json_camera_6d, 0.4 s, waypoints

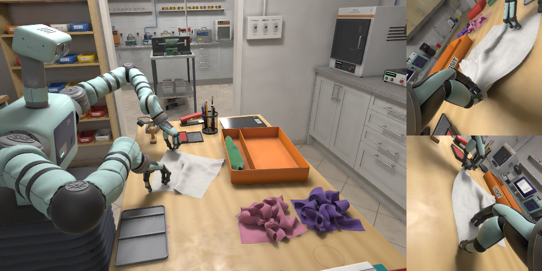R -156 168 905, 7 89 45, 71 -36 61, 44, tips 13 9 104, 18 66 105, 3 66 105. L -129 53 1110, 4 91 41, -90 -14 40, 0, tips 13 -33 103, 17 -45 104, 3 -45 104. Base. Camera 1448, -3 -91 -41
{"right": {"position": [-0.156, 0.168, 0.905], "rotation": [-0.703, -0.275, 0.656, 0.708, -0.357, 0.609], "gripper": 0.044, "thumb": [0.013, 0.009, 0.104], "index": [0.018, 0.066, 0.105], "middle": [0.003, 0.066, 0.105]}, "left": {"position": [-0.129, 0.053, 1.110], "rotation": [-0.427, 0.386, -0.818, -0.903, -0.142, 0.405], "gripper": 0.000, "thumb": [0.013, -0.033, 0.103], "index": [0.017, -0.045, 0.104], "middle": [0.003, -0.045, 0.104]}, "base": [0.000, 0.000, 0.000]}

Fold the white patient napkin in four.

{"right": {"position": [-0.155, 0.167, 0.905], "rotation": [-0.703, -0.279, 0.654, 0.707, -0.371, 0.602], "gripper": 0.041, "thumb": [0.013, 0.013, 0.104], "index": [0.018, 0.065, 0.105], "middle": [0.003, 0.066, 0.105]}, "left": {"position": [-0.128, 0.054, 1.110], "rotation": [-0.427, 0.386, -0.817, -0.903, -0.143, 0.404], "gripper": 0.000, "thumb": [0.014, -0.040, 0.101], "index": [0.017, -0.040, 0.102], "middle": [0.003, -0.044, 0.104]}, "base": [0.000, 0.000, 0.000]}
